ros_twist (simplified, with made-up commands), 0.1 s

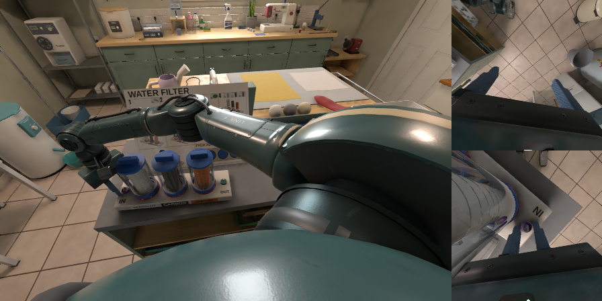R 533 -29 922, -17 -4 -98, -21 98 0, 27. L 330 419 1206, 0 0 -100, 0 100 0, 110. Base. Head -45 46. Camera 86 -57 1402, 49 -49 -72, -71 -71 0

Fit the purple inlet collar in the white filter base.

right_twist: {linear: {x: 0.000, y: 0.000, z: 0.000}, angular: {x: 0.00, y: 0.00, z: 0.00}}
right_gripper: {position: 0.032}
left_twist: {linear: {x: 0.000, y: 0.000, z: 0.000}, angular: {x: 0.00, y: 0.00, z: 0.00}}
left_gripper: {position: 0.110}
cmd_vel: {linear: {x: 0.000, y: 0.000}, angular: {z: 0.00}}
head: {pan: 0.00, tilt: 0.00}
